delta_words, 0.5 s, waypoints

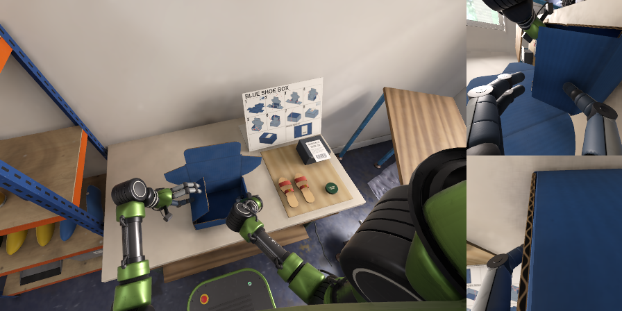R 52 895 373, -16 83 54, -96 0 -28, 4, tips 0 -14 144, 12 8 143, -12 6 147. L -148 754 331, 84 43 33, -40 90 -16, 61, tips 0 39 146, 12 -39 146, -12 -39 147. Base. Head -16 56. Camera 927, 0 83 56, 100 0 0

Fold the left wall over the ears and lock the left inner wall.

R down 6 away 1 tipaway 1 close 3t500520490i500490495m500480490 L right 18 down 18 away 4 tipright 1 close 1t500500499i500500500m500501500 B500500500 E500500
